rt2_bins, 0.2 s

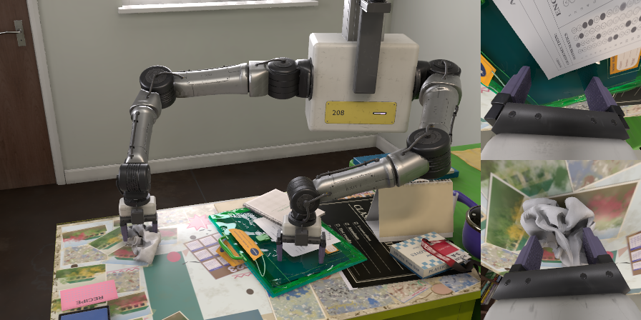R 369 -624 787, 0 0 -100, -19 98 0, 70. L 452 -188 789, 0 1 -100, 7 100 1, 94. Base. Camera 1556 -291 1549, -91 -4 -41, -5 100 0

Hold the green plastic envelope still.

0 128 128 129 128 128 128 66 128 127 129 128 128 128 0 128 128 128
